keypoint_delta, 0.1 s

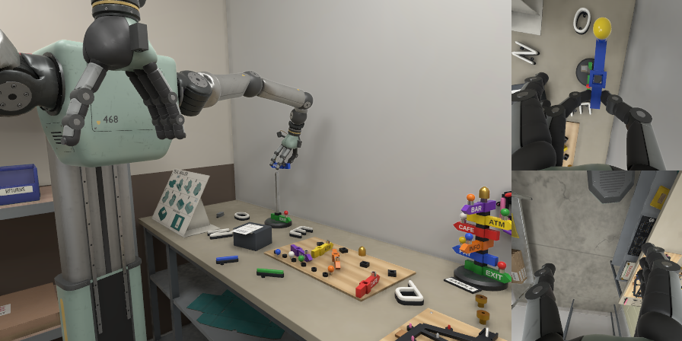R -180 -1 471, 0 100 0, 63 0 78, 126, tips 0 -75 145, 23 74 147, 0 74 147, -23 74 147. L 140 182 1583, -23 94 27, 76 0 65, 8, tips 0 13 144, 23 -77 145, 0 -13 146, -23 -81 144. Base. Camera 485, -1 13 99, 100 4 0

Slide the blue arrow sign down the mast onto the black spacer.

R499500500501500500501500500 L483503498493500495505500504t500470482i500500500m500546465r500500500 B500500500
